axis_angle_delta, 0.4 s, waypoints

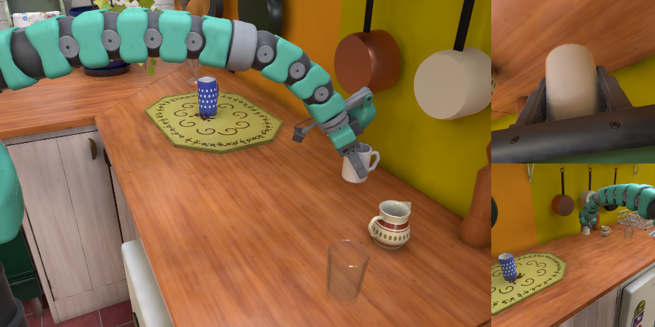R 801 -408 80, 45 -28 -85, 53 85 0, 55. Camera 126 -937 528, 50 73 -48, 83 -56 0

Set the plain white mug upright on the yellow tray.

position: 0.8 14.0 0.3; rotation: -0.66 -0.75 0.01 0.4; gripper: 4.5
